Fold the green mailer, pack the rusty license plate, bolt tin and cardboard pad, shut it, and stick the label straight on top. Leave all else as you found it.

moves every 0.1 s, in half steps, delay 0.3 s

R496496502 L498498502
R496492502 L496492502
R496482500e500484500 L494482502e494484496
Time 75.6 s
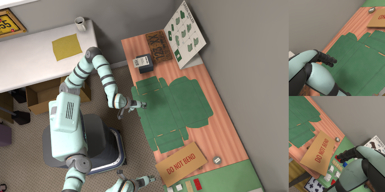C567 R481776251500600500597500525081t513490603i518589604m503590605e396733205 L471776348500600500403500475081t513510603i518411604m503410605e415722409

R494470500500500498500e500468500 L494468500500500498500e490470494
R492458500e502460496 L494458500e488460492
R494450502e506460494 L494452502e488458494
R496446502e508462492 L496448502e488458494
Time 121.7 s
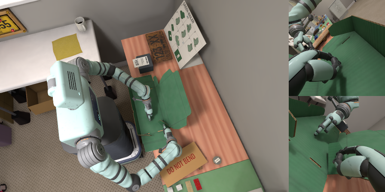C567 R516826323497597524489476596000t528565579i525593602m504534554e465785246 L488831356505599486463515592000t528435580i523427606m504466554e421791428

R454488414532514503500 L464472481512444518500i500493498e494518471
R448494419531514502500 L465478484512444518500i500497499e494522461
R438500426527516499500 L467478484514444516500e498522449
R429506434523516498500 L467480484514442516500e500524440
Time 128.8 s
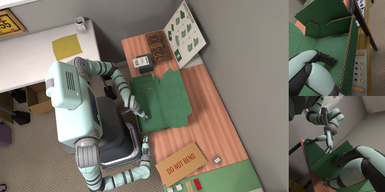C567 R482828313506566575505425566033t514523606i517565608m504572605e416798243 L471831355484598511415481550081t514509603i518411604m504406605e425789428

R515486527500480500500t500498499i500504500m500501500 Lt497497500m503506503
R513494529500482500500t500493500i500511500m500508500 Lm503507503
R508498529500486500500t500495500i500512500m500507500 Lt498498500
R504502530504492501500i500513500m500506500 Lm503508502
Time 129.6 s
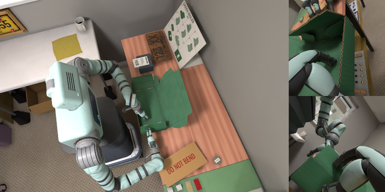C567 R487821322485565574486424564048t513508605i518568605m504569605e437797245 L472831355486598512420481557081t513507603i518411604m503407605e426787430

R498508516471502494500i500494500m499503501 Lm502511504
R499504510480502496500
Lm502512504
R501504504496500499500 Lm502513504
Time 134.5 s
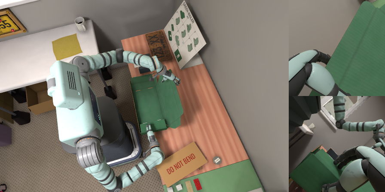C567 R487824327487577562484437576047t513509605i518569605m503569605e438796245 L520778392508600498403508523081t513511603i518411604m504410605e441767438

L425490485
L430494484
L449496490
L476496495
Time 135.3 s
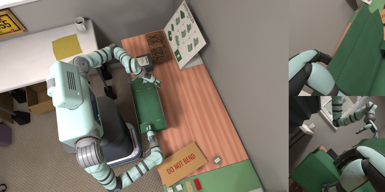C567 R487824327487577562484437576047t513509605i518569605m503569605e439796245 L492774386507600498403507523081t513511603i518411604m504410605e431767447

L496498499
hold
Rm500498499 L496474501500498500500e510486501
L493438502e526456510
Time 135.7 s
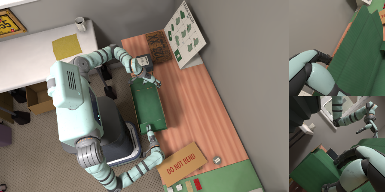C567 R487824327487577562484437576047t513509605i518569605m504569606e439796245 L493774386507600498403507523081t513511603i518411604m504410605e431767447

L476440497502514501500e514458516
L450474494503538503500e484490518
Rm499498500 L443510488503550505500e468522510
L451538484502548507500e466544497
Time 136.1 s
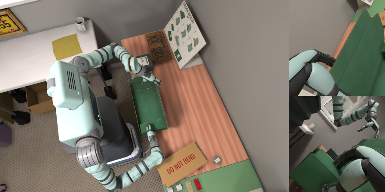C567 R487824327487577562484437576047t513509605i518569605m504569605e439796245 L492767386507600498403507523081t513511603i518411604m504410605e434762448

L467560476502540507500e472556480
L484580468505532505500e476566466
L495590465507528506500e478566459
L497592466507526506500e477562456
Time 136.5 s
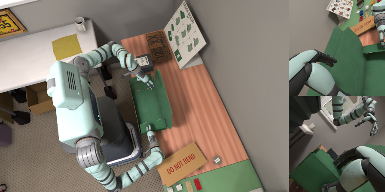C567 R487824327487577562484437576047t513509605i518569605m503569605e438796245 L481770383502600499417503556081t513511603i518411604m504410605e427769448

R499502504492500498500t500501500i500499500m500499500 L497592466505524505500e477556456
R499504510478500496500t500507500i500495500m500497500 L498592464505524505500e479550457
R500506515469500493500 L497590466505526504500e483542458
R500506515467498493500m500498500 L497592468505526504500e485536458
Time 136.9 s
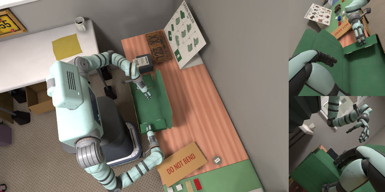C567 R487824327487578561484437576047t513509605i518569605m503569605e439796245 L480791376498600503431496572081t513511603i518411604m504410605e422783439

R501508513469498493500t500506499i500495500m500496500 L497594472505520504500e480534461
R499508510469500493500m500495500 L497594482503512503500e472532465
R498510508467500493500t500505499i499495500 L496586491500506500500e468528472
R496512505467500493500 L499576498e471522477
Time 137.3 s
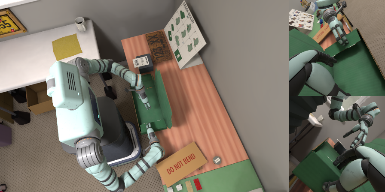C567 R487826329490589545481454587040t513514605i518565605m503568605e443794243 L479809369495600507444491583081t513511603i518411604m504410605e420789432

R497514503469500493500 L499558502501500498500e478516483
R499516502469500493500 L498540501
R498516499471500494500 L498524501
R501514496474500495500
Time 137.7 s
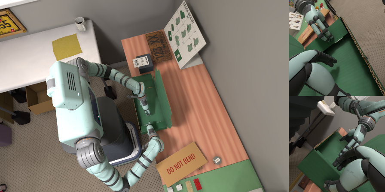C567 R488828330496598520479480596033t513517604i517562605m503563605e452791244 L479831367494599509450490586081t513511603i518411604m504410605e413796424

R504512493482500497500t500505499i501495499m500497499 Lm500499503
R505508491494500498500
R503506488t500504500m500497500
R503504488504500501500 Lm500499503
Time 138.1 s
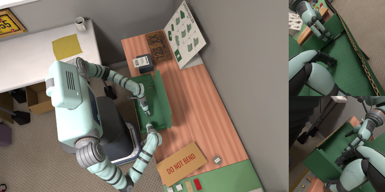C567 R487831329500600500479500598031t513519604i517562605m503563605e457789246 L479833366497600506449494586081t513511603i518411604m503411603e411797424

R503504490m500497500 Lm500499503
R503502490504500501500
R502502492 Lm500499503
Ri499494499
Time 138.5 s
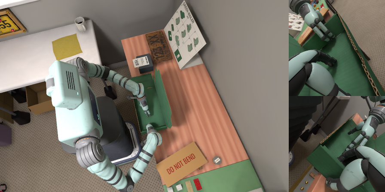C567 R488832328501600500479500598025t513523603i518561605m503562605e456789245 L479833366498600505449494586081t513511603i518411604m504411604e411797424

R503500497t500502499 L503498497500500500500m499500503
Rt500503499i500493499
Rt500506498i500493499m500495499
Rt501507498i500493499
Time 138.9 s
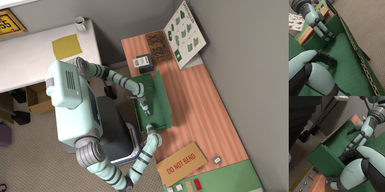C567 R488832327500600502479498598025t513524604i518561605m503562605e455790244 L479833367499600505449495586081t513511603i518411604m504409605e409797425

R498498499t501508498i500492499 Lm500500499
Rt501509498m500496499 L498502501
R499500498t501511497i500491498m501495499 L499510504509500507500m500501499
R499502496502500501500t501513497i499490498 L498518506513500512500
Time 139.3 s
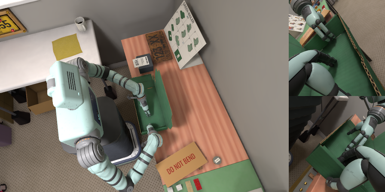C567 R488832327500600502479498598022t513524603i518558605m503559605e455789244 L480833366499600504449496586081t513511603i518411604m503410607e410797424

R500502494504500501500t501514496i499489497m500494498 L496520505512498510500m499503501
R500502494506500502500
R500502494513498504500t502514495i500488496m500493498 Lm499506503
R502500494523498507500 L499520504m499507504
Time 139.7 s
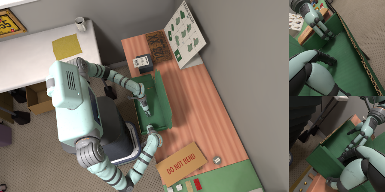C567 R488832327500600503479497598020t513525603i518557605m504558605e455789244 L480833366496600507450492586081t513511603i518411604m504407603e412796424

R502498492529500508500t503516495i500486496 Lm499508504
R500498492531500507500 Lm499508505
R502498494529500506500t503516494i499485495m501492497 L496520505510500509500m499509505
R502498494529502506500t503518494i499482495m501490497
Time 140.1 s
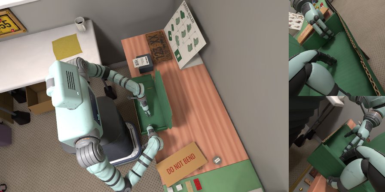C567 R488832326497599513478487597019t512526603i517557605m503558605e452790243 L480833366497600506449493586081t513511603i518411604m504407603e411796424

R501498496522502504500t504519493i500482494m500489497 L498520506m499510505
hold
R502498501t504520492i500480493m500489496 Lm499511504
Rt504521491
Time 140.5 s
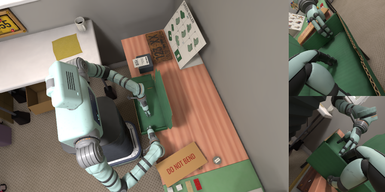C567 R488832326493593535480464591017t512528603i517557605m504558605e446792242 L479833366497600506449493586081t513511603i518411604m503407604e411796424

Rt504522491i498479492m501488495 Lm499512504
R500498500504500501500t505523490
R500498500506498502500i499478491
R502498501508498502500 Lm500513504
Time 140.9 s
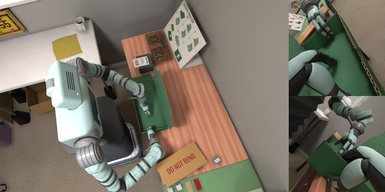C567 R488832326492592538481461590016t512528603i518557606m503557606e445793242 L480833366497600506449494586081t513511603i518411604m503408605e411796424

R502498501508500502500
hold
Lm499513503
hold
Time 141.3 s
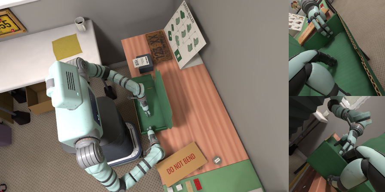C567 R488832326491591542480458588016t513528603i518557606m504557606e445793242 L480833366497600506449494586081t513511603i518411604m503408605e411796424

Lm499514503
hold
hold
hold
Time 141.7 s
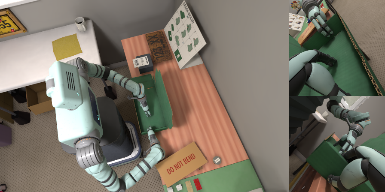C567 R488832326491590542480457588013t513529602i518554605m504555605e444793242 L480833366497600506449494586081t513511603i518411604m503409605e411796424

R499496502500500500500i499483493 Lm500514503
R499496504490500499500t502511496i499492497m500496498
R498498508478500496500t500499500i500501500m500501500
R497498510473500494500
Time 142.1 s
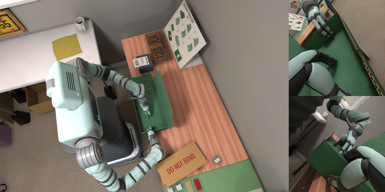C567 R488832325491590542480457588011t513529602i518553605m504554605e444793242 L480833366497600506449494586081t513511603i518411604m503410605e411796424

R497498512471500494500t500498500i500502500m500502500
R499500512471500494500i500502500m500503500
R499500512471500494500t501498500i500503500m500504500e528494512
R499500510471500494500i500503500
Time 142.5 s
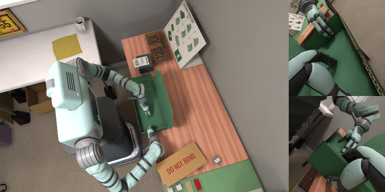C567 R488832326495597524479475595017t512526603i518555605m504555605e450791241 L480833366497600506449493586081t513511603i518411604m503410605e412796424

R499500510473500494500m500502500 Lm500515504
R500500506484500498500
Rt501502499
Rt501503499i500499500
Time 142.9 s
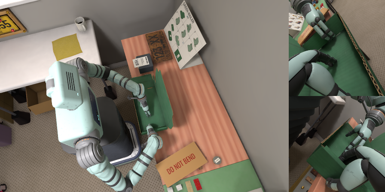C567 R488833327499600505479495598024t512523603i518559605m504559605e454789243 L480833366497600506449493586081t513511603i518411604m503410605e412796424

Rt501503500i499498500
Rt502514497i499490498m500495499
R502500501t503525492i499483495m500491497 Lm500516503
Rt503528489i499482494m500490497
Rt503527488i499485494m500492497
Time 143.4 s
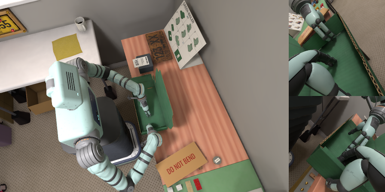C567 R488833327500600501479499598025t512522603i518559605m504560605e457789244 L480833366497600506449494586081t513511603i518411604m503409605e411796424

Rt503526488m500493498
Rt503526489i500485495
hold
R500498506t503526488 Lm501515503
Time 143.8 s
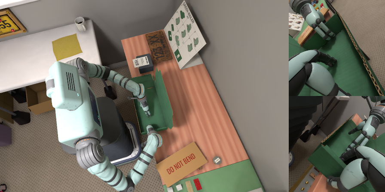C567 R488833326500600501479499598013t513527603i517553604m504554603e457789244 L480833365497600506449493586081t513511603i518411604m503410605e412796424

R500500506i499487495 Lm501515504
hold
R499498504512498503500
R500498500524498505500
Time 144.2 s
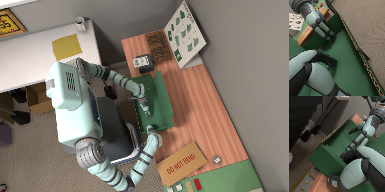C567 R488833326500600500479500598011t513528603i519551604m504552603e457788244 L480833365497600506449493586081t513511603i518411604m503410605e412796424

R502496501529500506500
R502496501529500506500
R500494500529500506500
R502494501529500506500t503522490m500495498
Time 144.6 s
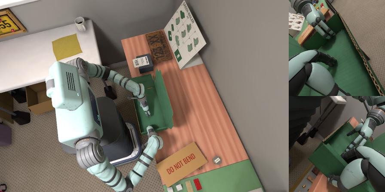C567 R488833326498600509478491597009t513530602i518551604m504552603e454789242 L480833366497600506449493586081t513511603i518411604m504410605e412796424

R502494501531502507500 Lm500515503
R501492502529502506500t503523489i498484493m500492497
R501492504518500503500t503523489m500491497
hold
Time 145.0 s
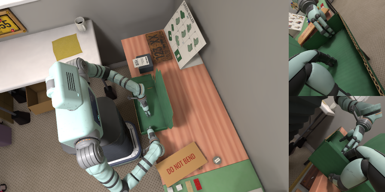C567 R488833325493595530479469593006t513532602i518551604m504552603e448791241 L480833366497600506449494586081t513511603i518411604m504410605e411796424

Rt503524489m500493497
hold
hold
L497498510
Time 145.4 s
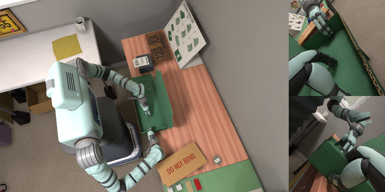C567 R488832325491590542481457588005t512531602i515549603m504549604e445792241 L480833366497600506449494586081t513511603i518411604m503410605e411796424

R503494505504500501500 L500474506
L518456482507508506500m501511501
L534448460505516504500m501499499
L544446446504520501500m500489498e583474465
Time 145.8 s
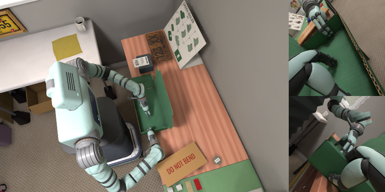C567 R488832325491590542481457588005t512532602i515549603m503549604e445792241 L480832366496600507449492586081t513511603i518411604m503414607e412796425

R497496497500500500500 L548446441502520501500m500487498e581472456
R496498501488500497500 L544456442500518500500m499490498
R496498505479500494500 L537468444500514500500
R498498506473500494500t503523489i502484494m501492496 L526486445498508499500e549470468
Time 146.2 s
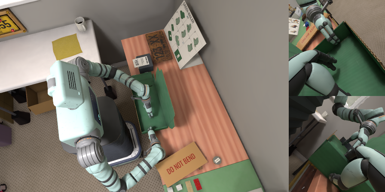C567 R489832326491590543481456588004t512533602i515549604m503550604e445792241 L487822359495599511458488590081t513511603i518411604m504421607e426792421

R496498507473500494500 L515506448e538472482
R496498507473500494500 L506518471e523482494
R496498505471500494500t503525488i500484493m500490496 L500522492e506496502
R495500505471498494500 L496522501
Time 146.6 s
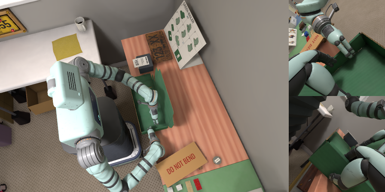C567 R489832326494595529480470593004t512533602i515549604m503550604e449790240 L495816346495599512468487594081t513511603i518411604m503411605e440785412

R496500505471498494500e529494516 L495528505m500498500
R496502505473500494500 L496528505
R496502505474500495500 Lm501497502
R497502503474500495500t503527486m500492496 Lm502497503
